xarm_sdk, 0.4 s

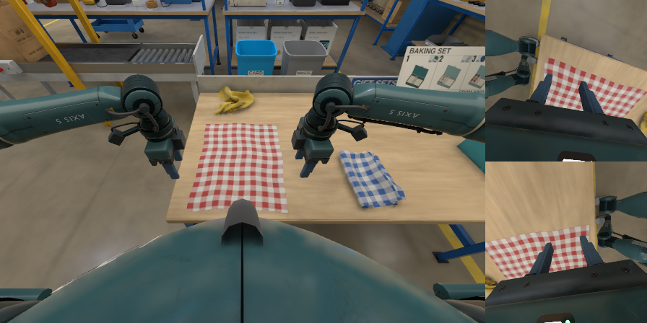R 406 -164 153, 1 0 -100, -100 -2 -1, 52. L 404 181 150, 0 -1 -100, 100 8 0, 52. Base. Head 0 52. Camera 105 0 545, 62 0 -78, 0 -100 0
right.set_servo_cartesian([405.7, -163.5, 153.4, -179.5, 0.2, -88.7])
right.set_gripper_position(402)
left.set_servo_cartesian([404.0, 181.2, 150.4, -179.8, 0.6, 94.6])
left.set_gripper_position(402)
base.move(0.0, 0.0, 0.0)
head.move(-0.1, 51.5)

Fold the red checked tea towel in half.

right.set_servo_cartesian([383.0, -142.0, 118.7, -179.6, 0.2, -89.9])
left.set_servo_cartesian([384.6, 170.9, 115.1, -179.8, 0.5, 92.5])
base.move(0.0, 0.1, 0.0)
head.move(-0.2, 51.5)
